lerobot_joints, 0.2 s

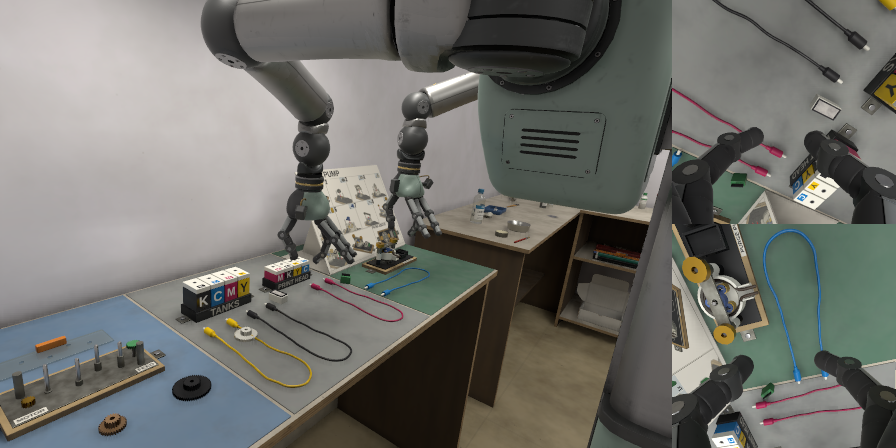R joints 106 55 -125 114 -66 -1 -24, 462 -311 148, 1 0 -100, -98 18 -1, 50, tips 0 -35 145, 23 103 129, 0 33 147, -23 101 131. L joints 92 9 -110 87 -70 2 17, 515 7 126, 1 -1 -100, 88 48 0, 33, tips 0 26 145, 23 -103 129, 0 -25 147, -23 -101 130. Torso joints 836. Base. Camera -54 627 427, 60 -76 -26, -77 -63 7
{"right_j1.pos": 106.3, "right_j2.pos": 55.4, "right_j3.pos": -125.3, "right_j4.pos": 114.1, "right_j5.pos": -65.9, "right_j6.pos": -1.0, "right_j7.pos": -23.9, "right_grip.pos": 40, "right_thumb_x.pos": 0.0, "right_thumb_y.pos": -34.8, "right_thumb_z.pos": 145.1, "right_index_x.pos": 23.0, "right_index_y.pos": 102.5, "right_index_z.pos": 129.0, "right_middle_x.pos": 0.0, "right_middle_y.pos": 33.0, "right_middle_z.pos": 146.7, "right_ring_x.pos": -23.0, "right_ring_y.pos": 101.0, "right_ring_z.pos": 130.6, "left_j1.pos": 91.9, "left_j2.pos": 8.9, "left_j3.pos": -109.7, "left_j4.pos": 87.2, "left_j5.pos": -70.3, "left_j6.pos": 2.3, "left_j7.pos": 17.0, "left_grip.pos": 26, "left_thumb_x.pos": 0.0, "left_thumb_y.pos": 26.1, "left_thumb_z.pos": 144.6, "left_index_x.pos": 23.0, "left_index_y.pos": -102.6, "left_index_z.pos": 129.1, "left_middle_x.pos": 0.0, "left_middle_y.pos": -24.6, "left_middle_z.pos": 146.7, "left_ring_x.pos": -23.0, "left_ring_y.pos": -101.3, "left_ring_z.pos": 130.4, "t1.pos": 835.9, "forward.pos": 0.0, "left.pos": 0.0, "turn_left.pos": 0.0}

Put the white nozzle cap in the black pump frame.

{"right_j1.pos": 106.2, "right_j2.pos": 55.5, "right_j3.pos": -125.3, "right_j4.pos": 113.9, "right_j5.pos": -65.9, "right_j6.pos": -0.9, "right_j7.pos": -24.1, "right_grip.pos": 40, "right_thumb_x.pos": 0.0, "right_thumb_y.pos": -35.1, "right_thumb_z.pos": 145.1, "right_index_x.pos": 23.0, "right_index_y.pos": 102.6, "right_index_z.pos": 128.9, "right_middle_x.pos": 0.0, "right_middle_y.pos": 33.1, "right_middle_z.pos": 146.7, "right_ring_x.pos": -23.0, "right_ring_y.pos": 102.9, "right_ring_z.pos": 128.8, "left_j1.pos": 91.8, "left_j2.pos": 8.6, "left_j3.pos": -109.8, "left_j4.pos": 86.9, "left_j5.pos": -70.3, "left_j6.pos": 2.4, "left_j7.pos": 16.9, "left_grip.pos": 27, "left_thumb_x.pos": 0.0, "left_thumb_y.pos": 26.2, "left_thumb_z.pos": 144.5, "left_index_x.pos": 23.0, "left_index_y.pos": -102.7, "left_index_z.pos": 129.0, "left_middle_x.pos": 0.0, "left_middle_y.pos": -24.5, "left_middle_z.pos": 146.8, "left_ring_x.pos": -23.0, "left_ring_y.pos": -102.9, "left_ring_z.pos": 128.8, "t1.pos": 835.9, "forward.pos": 0.0, "left.pos": 0.0, "turn_left.pos": 0.0}
